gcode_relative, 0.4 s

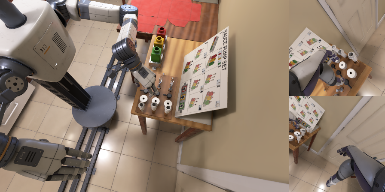R 431 -396 1194, 0 0 -100, 100 0 0, 96, tips 15 -12 123, 21 106 124, 4 106 125, -13 107 122, -28 104 102. L 568 -63 999, 0 0 -100, -92 40 0, 66, tips 14 -6 124, 24 -87 126, 7 -87 125, -10 -40 66, -21 -39 60. Base. Camera 656 -356 1626, -12 38 -92, 97 23 -3

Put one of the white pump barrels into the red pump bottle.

T2 G91 G1 X-1.2 Y-60.1 Z-4.0 A0.1 B0.1 C-5.0 S65.8
